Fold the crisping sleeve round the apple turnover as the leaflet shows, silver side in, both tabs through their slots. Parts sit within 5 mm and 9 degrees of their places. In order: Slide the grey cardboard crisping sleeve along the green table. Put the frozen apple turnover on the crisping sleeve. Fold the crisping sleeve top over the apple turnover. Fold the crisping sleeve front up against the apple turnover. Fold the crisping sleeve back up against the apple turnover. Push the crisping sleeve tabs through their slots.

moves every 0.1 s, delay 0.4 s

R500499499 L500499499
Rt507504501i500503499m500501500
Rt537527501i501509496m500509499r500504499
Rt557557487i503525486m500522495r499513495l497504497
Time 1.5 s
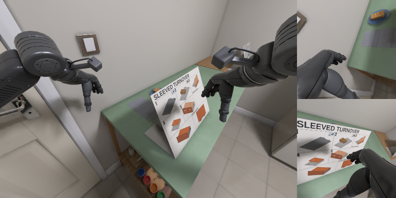C536 R551554318500600500501500600096t515488623i521606624m504606625r487607622l472604602e620536268 L445564339500600500499500400096t515512623i521394624m504394625r487393622l472396602e383550281

Rt549581466i505530479m500538483r497528485l494509493
Rt509585453i504527478m500534480r496530480l490516486
Rt485559465i503515485m501521484l491516485
Rt480530482i501505495m501508492r498509492l495507493
Ri501503497m500501499l498502497
Rt496497506i501494506m500470519r500488510l499498501
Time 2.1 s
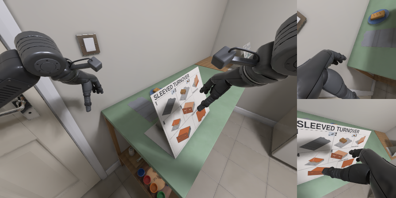C536 R551554318500600500501500600072t575542611i524628612m504631619r486622616l469607601e620536268 L445564339500600500499500400096t515512623i521394624m504394625r487393622l472396602e383550281

Rt491489513i502483513m500415516r503439521l502475513
Rt484483516i502476517m501395473r506402492l511434504
Rt477483511i502485509m501427444r506416449l516424470
Rt482490505i501489506r503461440l511452450
Rt491495502i500492503l506488462
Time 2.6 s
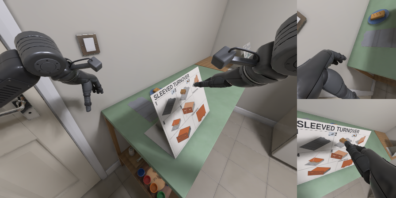C536 R551554318500600500501500600026t559601578i527639603m504644610r483640603l462617592e620536268 L445564339500600500499500400096t515512623i521394624m504394625r487393622l472396602e383550281

Rt498497500m500500493l502501485
Rt500497501m500501494l501501496
Rt500497500 L507507508500499500500
L519520522501497500500
L529531533500495500500
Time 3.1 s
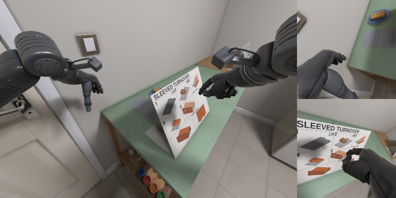C536 R551554318500600500501500600000t533581594i529613620m505539570r490538561l477537559e620536268 L445564339500600500499500400096t515512623i521394624m504394625r487393622l472396602e383550281

L533533537501494500500
L532533536501494500500
L532534536501495500500
L531533536501495500500
L531533536502494500500e538510521
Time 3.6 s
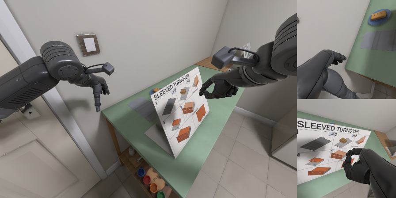C536 R551554319500600500501500600000t533578594i529610621m505540564r490538559l478538555e620536269 L452571347500600500503500400096t515512623i521394624m504394625r487393622l472396602e389552287

L531533536502494500500
L531533537502494500500
L531533537501495500500
L532534537501494500500
L531533536502494500500
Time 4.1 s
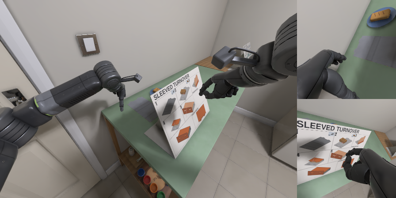C536 R551554318500600500501500600000t533578594i529610621m505540564r490538559l478538555e620536268 L467588365500600500512500401096t515512623i521394624m504394625r487393622l472396602e406559298

L532533537502494500500
L523524528502496500500
L512512514
hold
hold
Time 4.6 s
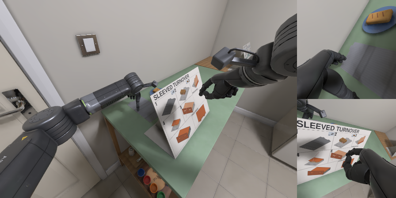C536 R551555318500600500501500600000t533578594i529610621m505540564r490538559l478538555e620536268 L484606385499600501522501403096t515512623i521394624m504394625r487393622l472396602e436565306

hold
hold
hold
hold
L499498498
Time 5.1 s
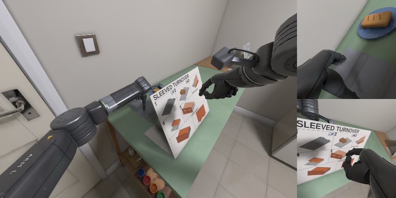C536 R551554318500600500501500600000t533578594i529610621m505540564r490538559l478538555e620536268 L489611391499600502525502403096t515512623i521394624m504394625r487393622l472396602e442566306

hold
hold
hold
L498504499
L498510499500500499500
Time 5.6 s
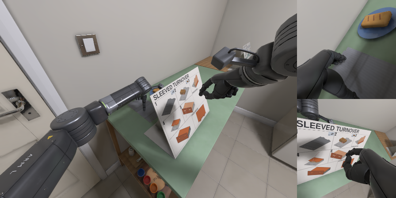C536 R551555318500600500501500600000t533578594i529610621m505540564r490538559l478538555e620536268 L489611391499600502525502403096t515512623i521394624m504394625r487393622l472396602e442566306

L497514499
L498514500
L498511500
L499509499
L500504499
hold
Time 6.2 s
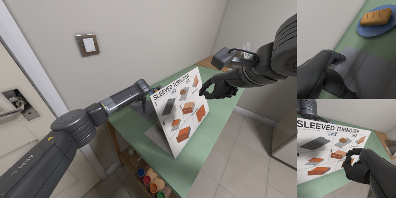C536 R551555318500600500501500600000t533578594i529610621m505540564r490538559l478538555e620536268 L489615391500600502525502403096t515512623i521394624m504394625r487393622l472396602e442568306

hold
hold
L494501499500503500500e492498501
L489501498500508500500
L481501497499513500500
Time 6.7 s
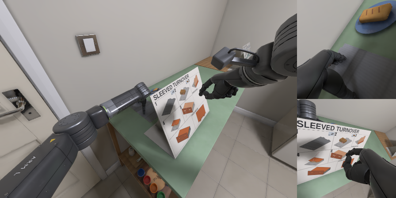C536 R551554318500600500501500600000t533578594i529610621m505540564r490538559l478538555e620536268 L489618391500600503525503403096t515512623i521394624m504394625r487393622l472396602e442570306

L478501495499517499500
L476501493500519500500
L478501492500520500500
L480501490500520500500t498499500
L482501488500520500500
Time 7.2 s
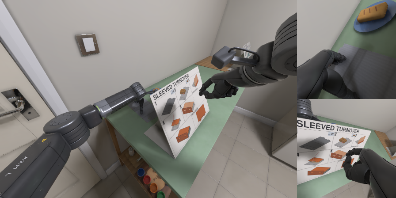C536 R551554318500600500501500600000t533578594i529610621m505540564r490538559l478538555e620536268 L484618391500600502513502401096t516513623i521394624m504393625r487393622l472396602e436570305

L484501485500520500500
L486501483499520500500t498499500
L487501481499520499500
L489501479500520499500t498499500m500502501e474501488
L491501476500520500500t498500500
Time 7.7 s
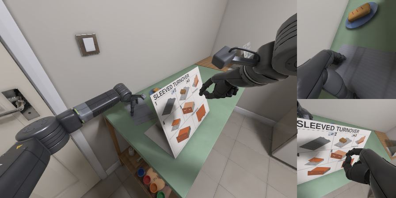C536 R551554318500600500501500600000t533578594i529610621m505540564r490538559l478538555e620536268 L475618387500600503480503402096t516513623i521394624m504393625r487393622l472396602e419572302

L493501474500520500500
L495501471500520500500
L496501471499519500500t500501499m501502500
L497501473499516500500t501501499
L498501479499512500500t502501499
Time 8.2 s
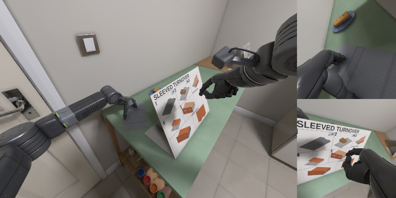C536 R551554318500600500501500600000t533578594i529610621m505540564r490538559l478538555e620536268 L470618377501600503449503414096t514511623i521394624m504393626r487393622l472396602e407573297

L499501487499507500500t501500500
Lt501499501
Lt501498501
Lt502497501
hold
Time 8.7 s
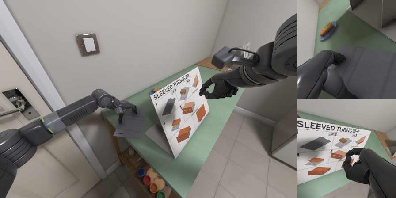C536 R551554318500600500501500600000t533578594i529610621m505540564r490538559l478538555e620536268 L469618366502600502429503430096t514512622i521394624m504394625r487393622l472396602e398574292

hold
Lt502498500
L500501498500500500500
Lm500502501
Lt502497501
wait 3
Lm500502500
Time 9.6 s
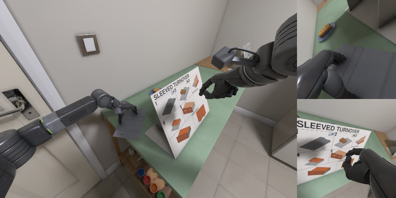C536 R551554318500600500501500600000t533578594i529610621m505540564r490538559l478538555e620536268 L469618365502600502428503431096t516509623i521394624m504394626r487393622l472396602e398574291

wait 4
Lt501498500m500501500
hold
Lt501498501
hold
hold
hold
Lt501499500
hold
hold
hold
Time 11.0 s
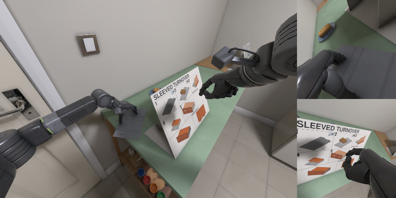C536 R551554318500600500501500600000t533578594i529610621m505540564r490538559l478538555e620536268 L469618365502600502428502431096t515509623i521394624m504394625r487393622l472396602e398574291

hold
hold
Lm500500501
hold
hold
L500502499
hold
hold
Lt501499500
hold
hold
Lm500500499
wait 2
Lm499499500
Lt501498501
hold
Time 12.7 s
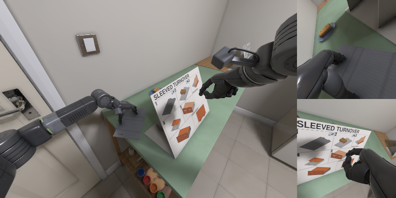C536 R551554318500600500501500600000t533578594i529610621m505540564r490538559l478538555e620536268 L469618366502600502428503431096t516509623i521394624m504394625r487393622l472396602e398574291

hold
Lt501498500
Lt501499500m500500501
hold
Lt501498501m501500501
Lm501500500
Lt501498500
Lt501499500
hold
Lt501498501
hold
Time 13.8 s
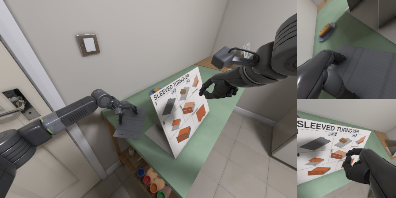C536 R551554318500600500501500600000t533578594i529610621m505540564r490538559l478538555e620536268 L469618366502600502428503431096t516509623i521394624m504393626r487393622l472396602e398574291

Lm500501500
Lt500498500
Lt500499500
hold
hold
hold
Lm501501500
hold
hold
hold
hold
hold
Lm500501501
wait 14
Lm500501500
hold
hold
hold
hold
hold
hold
Lm499500500
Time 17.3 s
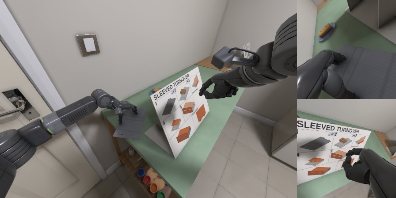C536 R551554318500600500501500600000t533578594i529610621m505540564r490538559l478538555e620536268 L469618366502600502428503431096t515509623i521394624m504393625r487393622l472396602e398574291

hold
hold
Lt500499500
hold
hold
Lt500498500m500501500
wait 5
Lm501501501
Lt501497501
hold
hold
Lm500501500
hold
L500502499500501500500
L498501499500504500500
L497501498500506500500
L495502498500508500500
L494502498500509500500t498498500
L494502499500508500500t497499500
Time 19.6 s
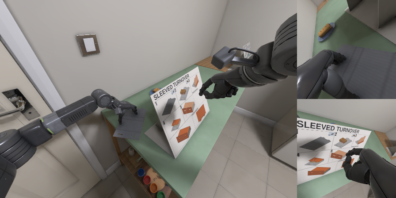C536 R551554318500600500501500600000t533578594i529610621m505540564r490538559l478538555e620536268 L469618366502600502426503432096t517509623i521394624m504394625r487393622l472396602e398574291

L495502499500506499500t496499500
hold
Lt496499500
Lt495499500
Lm500499500
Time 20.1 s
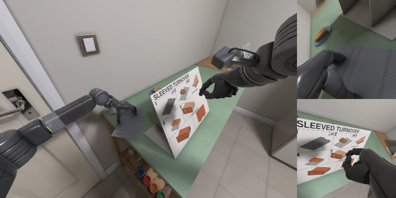C536 R551554318500600500501500600000t533578594i529610621m505540564r490538559l478538555e620536268 L467618365502600501419502441096t518508623i521394624m504394625r487393622l472396602e398575291

hold
Lt496499500
hold
Lt496499500
hold
hold
Lt496499500
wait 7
Lm499500499
hold
hold
Lm501500501
Lm501500501
hold
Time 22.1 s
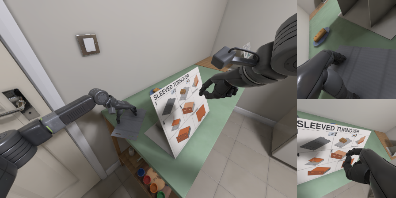C536 R551554318500600500501500600000t533578594i529610621m505540564r490538559l478538555e620536268 L467618365502600501418502442096t515508623i521394624m504394625r487393622l472396602e398575291

Lt497499500
hold
Lt498499500
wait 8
Lt499499501
hold
Lt499499500
hold
hold
Lt499500500
hold
hold
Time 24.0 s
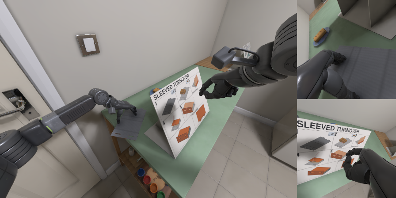C536 R551554318500600500501500600000t533578594i529610621m505540564r490538559l478538555e620536268 L467618365502600501418502442096t515508624i521394624m504394625r487393622l472396602e398575291

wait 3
Lm499500500
hold
hold
L499497499
L499491499t499491503i500502501m500503500r500503500l500502501
L501478501501500500500t500490502i500508501m501509500r500508500l500506503
L506469504501499501500t500494500i500511501m501512500r500512500l500508504e505483508
L520472515502496502500t500494499i500512500m500512500r500512500
L532483525502492503500t500498500i500502500m500501500r500506500l500504502
L540490532503491504500t501481500i500510501m500505500r500504500l501505502
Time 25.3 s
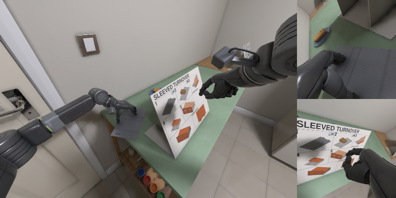C536 R551554318500600500501500600000t533578594i529610621m505540564r490538559l478538555e620536268 L467617365502600501418502442096t515506624i521395624m503394625r488394622l472396603e398574291

L541491533503491504500t500501500i500501500m500500499
L542491533504491504500t501490499i500506500m500504500r500502500
L542491533504490504500t500508499i500498499
L541492534504490504500t500505499
L538492532504491504500i500498500
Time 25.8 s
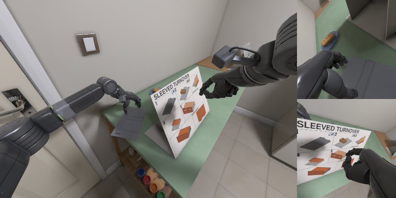C536 R551554318500600500501500600000t533578594i529610621m505540564r490538559l478538555e620535268 L477607374498600503423501436070t515493625i521409626m504406625r488408622l472406607e409567299

L525495520503494503500
L511497508
hold
hold
hold
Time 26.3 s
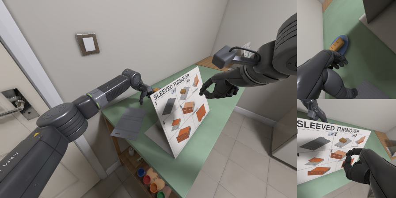C536 R551554318500600500501500600000t533578594i529610621m505540564r490538559l478538555e620535268 L497603391491599507434500425069t515495624i521411625m504410625r488410622l473408608e440561306

hold
hold
L498499498
L496499498 B500500498
L495499499500499500500 B500500497
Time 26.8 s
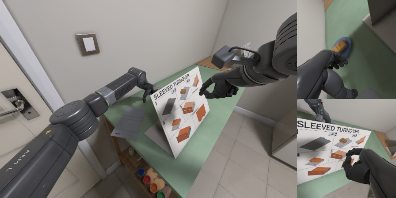C536 R551554318500600500501500600000t533578594i529610621m505540564r490538559l478538555e620535268 L500602393490599509436500423070t515495624i521411626m504410625r488410622l473408608e445560307

L495498499 B500501496
L493498499500499500500 B500501495
L491498498501499500500 B500501494
L490499498501498500500 B500501493
L490499498500498500500e492498499 B500502492
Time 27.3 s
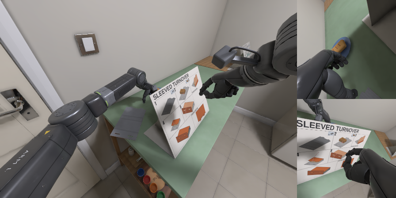C536 R551554318500600500501500600000t533578594i529610621m505540564r490538559l478538555e620535268 L500603393490599509436500423070t515495624i521411626m504410625r488410622l473408608e444560307

L488499498500498500500e492497500 B501502490
L486498498500498499500 B501502489
L486499498500498499500 B500502488
L485500499500497500500 B500502487
L484498497500497500500 B500502486
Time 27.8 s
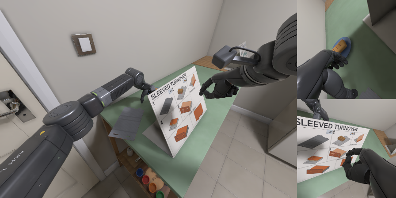C536 R551554318500600500501500600000t533578594i529610621m505540564r490538559l478538555e620535268 L496603393489599509438500421070t515495624i521411626m504410625r488410622l473408608e440560307

L482499497500497500500 B501502485
L481499497500497500500 B501503484
L481499497500497500500 B501503483
L479499497500496500500 B500503483
L478499496500496500500 B500503482
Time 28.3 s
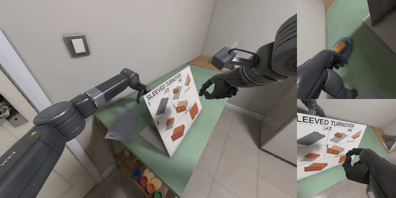C536 R551555318500600500501500600000t533578594i529610621m505540564r490538559l478538555e620536268 L489603393489599509442500419070t515495624i521411626m504410625r488410622l473408608e434560306

L478498495500496500500 B500503480
L477499495500496500500 B501503479
L476499495500495500500e481498495 B501503479
L475500494500495500500 B501504479
L475499494500496500500 B500504478
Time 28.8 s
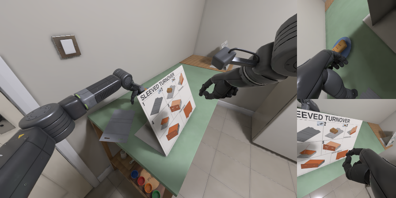C536 R551555318500600500501500600000t533578594i529610621m505540564r490538559l478538555e620536268 L480603392488599508447501415070t515495624i521411626m504410625r488410622l473408608e425561305

L474498493499496500500 B501504477
L473498492499495500500 B501504476
L473499492500495500500 B501504476
L473500492500495500500 B500504475
L473499491500495500500 B501504475
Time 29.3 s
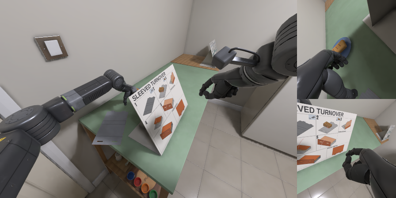C536 R551554318500600500501500600000t533578594i529610621m505540564r490538559l478538555e620536268 L468603389488599507453501412070t515495624i521411626m504410625r488410622l473408608e415561302

L473498490500495500500 B501504475
L472499489500495500500e479499488 B501504475
L472499489500495500500e479497488 B500504474
L473498488500494500500 B501504473
L472499488500494500500 B501504473
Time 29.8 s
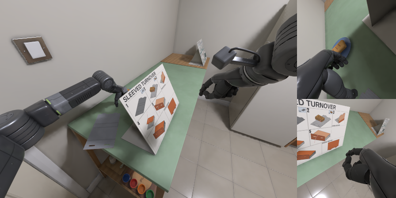C536 R551554318500600500501500600000t533578594i529610621m505540564r490538559l478538555e620536268 L455603386487599506461500408070t515495624i521411626m504410625r488410622l473408608e405562298

L472499488500494499500 B501505474
L472500487500495500500 B501505474
L472498486500495500500 B501504473
L473499486499495500500 B501504473
L474499486499494500500 B500504473
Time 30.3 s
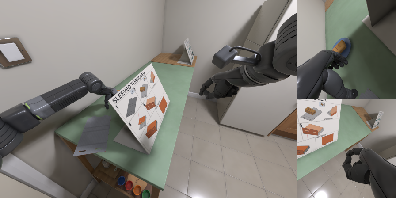C536 R551554318500600500501500600000t533578594i529610621m505540564r490538559l478538555e620535268 L442602381487599505470501405070t515495624i521411626m504410625r488410622l473408608e395561291

L475499485500494500500 B500505473
L474499484500495500500 B501504474
L475498484500495500500e484496482 B501504474
L475499484500495500500 B501504474
L477499484500495500500 B501505474
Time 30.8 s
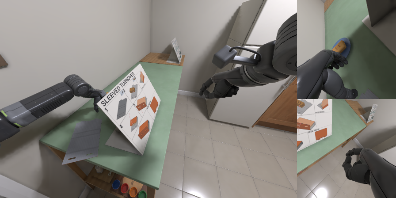C536 R551554318500600500501500600000t533578594i529610621m505540564r490538559l478538555e620536268 L428602374487599503479500402070t515495624i521411626m504410625r488410622l473408608e386561284

L476499483500495500500 B501504475
L477499483500495500500 B501504475
L479499483500495500500 B500504476
L480498483499495500500 B500504477
L479499483499495500500 B501504477
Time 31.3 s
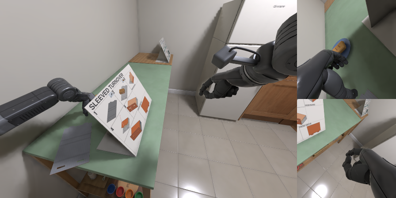C536 R551554318500600500501500600000t533578594i529610621m505540564r490538559l478538555e620536268 L416602367487599502487501401070t515495624i521411626m504410625r488410622l473408608e378560275

L480498483500495500500 B501504477
L481499485500496500500 B501504478
L482499484500496500500 B500503479
L483498483500496500500 B501503479
L485499484500496500500 B501503480
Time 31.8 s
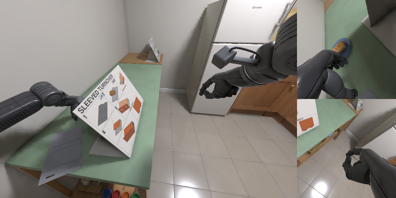C536 R551554318500600500501500600000t533578594i529610621m505540564r490538559l478538555e620536268 L405602359487599501496500400070t515495624i521411626m504410625r488410622l473408608e372560266

L485498485500496500500 B501503481
L486500486500496500500 B500503482
L487499486500496500500 B500503483
L488498486500497500500 B500503484
L488498487500497500500 B501503485
